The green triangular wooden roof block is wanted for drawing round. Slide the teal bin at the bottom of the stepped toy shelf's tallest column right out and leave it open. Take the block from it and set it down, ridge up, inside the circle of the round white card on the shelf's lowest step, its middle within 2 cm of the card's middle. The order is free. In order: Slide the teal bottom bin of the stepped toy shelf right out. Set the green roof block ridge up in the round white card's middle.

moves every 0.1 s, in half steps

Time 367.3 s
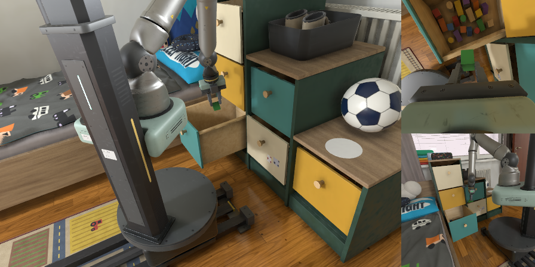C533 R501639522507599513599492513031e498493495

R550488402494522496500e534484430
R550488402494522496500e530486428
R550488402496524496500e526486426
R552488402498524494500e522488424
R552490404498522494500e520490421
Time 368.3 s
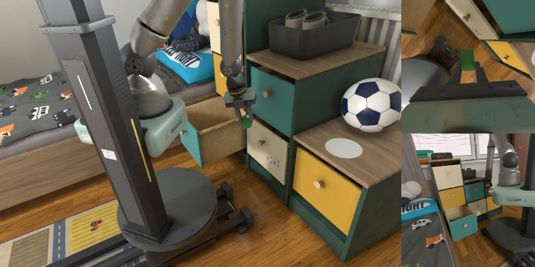C533 R529633469522598504593480469031e508487451

R567494411500524494500
R573496420502522496500
R580496428504522496500
R587498437504522498500
R593500447506522500500
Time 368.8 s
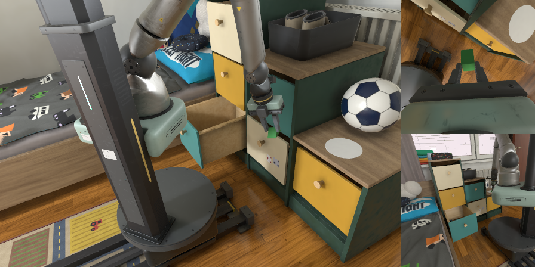C533 R547632449526597501584478451031e510488440

R598502460506520502500
R603504468508518505500
R604506480507516507500e540546549
R605508486509516507500e544554550
R607508494509514507500e545562540
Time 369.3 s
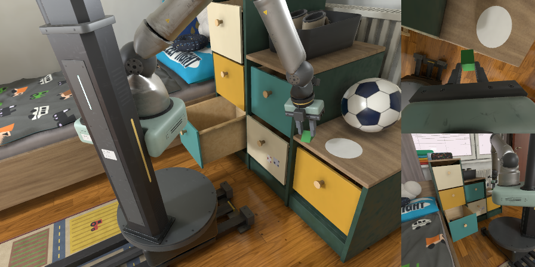C533 R574633439521598504575486436031e519499450

R607508496509514509500e544570526
R602508498509514509500e543576513
R598508498509512507500
R582506499508510505500
R558504499506508504500
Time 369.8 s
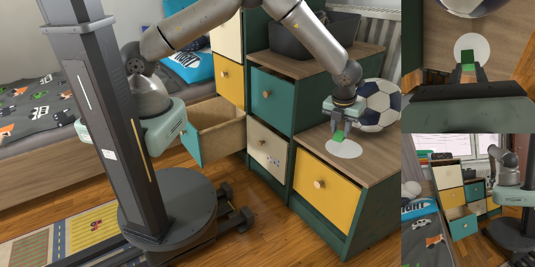C533 R604636438513599511567499425031e531519454

R532502499
hold
hold
R500498500
hold
